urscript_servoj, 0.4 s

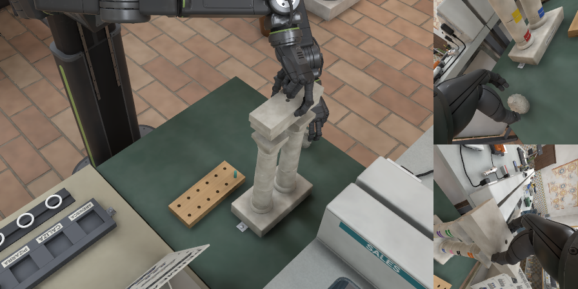R joints 110 -2 -114 55 78 -81 52, 660 -33 379, -5 -42 -90, 100 -6 -3, 52, tips 15 10 106, 20 75 107, 5 74 105, -8 36 47, -18 35 43. L joints 71 39 -103 72 74 -25 13, 613 193 65, 0 0 -100, -86 51 0, 56, tips 13 -5 105, 20 -73 106, 6 -74 105, -8 -34 55, -18 -33 50. Torso joints 755. Base. Camera 998 -637 1067, -42 48 -77, 76 66 0
servoj([1.9274, -0.0313, -1.9901, 0.9598, 1.3614, -1.4136, 0.9019]) # right
rq_move(90) # right
set_thumb([0.015, 0.010, 0.106]) # right
set_index([0.020, 0.075, 0.107]) # right
set_middle([0.005, 0.074, 0.105]) # right
set_ring([-0.008, 0.036, 0.047]) # right
set_little([-0.018, 0.035, 0.043]) # right
servoj([1.2394, 0.6823, -1.7988, 1.2605, 1.2874, -0.4387, 0.2240]) # left
rq_move(79) # left
set_thumb([0.013, -0.005, 0.105]) # left
set_index([0.020, -0.073, 0.106]) # left
set_middle([0.006, -0.074, 0.105]) # left
set_ring([-0.008, -0.034, 0.055]) # left
set_little([-0.018, -0.033, 0.050]) # left
set_torso([0.755])
set_base([0.000, 0.000, 0.0000])

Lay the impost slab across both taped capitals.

servoj([1.9195, -0.0399, -1.9951, 0.9582, 1.3490, -1.4125, 0.9239]) # right
rq_move(137) # right
set_thumb([0.014, 0.046, 0.096]) # right
set_index([0.018, 0.062, 0.108]) # right
set_middle([0.005, 0.054, 0.101]) # right
set_ring([-0.008, 0.035, 0.047]) # right
set_little([-0.018, 0.034, 0.043]) # right
servoj([1.2395, 0.6841, -1.7990, 1.2643, 1.2820, -0.4385, 0.2292]) # left
rq_move(78) # left
set_little([-0.017, -0.033, 0.050]) # left
set_base([0.000, 0.000, -0.0003])
